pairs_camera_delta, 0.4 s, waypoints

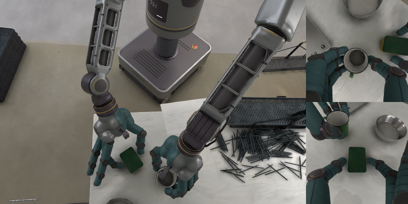R -100 229 917, 29 84 46, -80 48 -36, 76, tips 0 -53 232, 37 159 211, 0 51 235, -37 163 207. L 54 296 873, -26 65 71, -70 -63 32, 74, tips 0 50 232, 37 -42 234, 0 -53 235, -37 -42 234. Camera 969, 6 -41 -91

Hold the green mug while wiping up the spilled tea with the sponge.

R: position x=+0 y=+0 z=-1 rotation rx=+0.0 ry=+0.1 rz=+0.0 grip=+12 thumb thumb_x=+0 thumb_y=-6 thumb_z=-1 index index_x=+0 index_y=+6 index_z=-5 middle middle_x=+0 middle_y=+6 middle_z=-1 ring ring_x=+0 ring_y=+0 ring_z=+0 | L: position x=+0 y=+0 z=+0 grip=+25 thumb thumb_x=+0 thumb_y=+14 thumb_z=+0 index index_x=+0 index_y=-18 index_z=+1 middle middle_x=+0 middle_y=-14 middle_z=+0 ring ring_x=+0 ring_y=-18 ring_z=+1
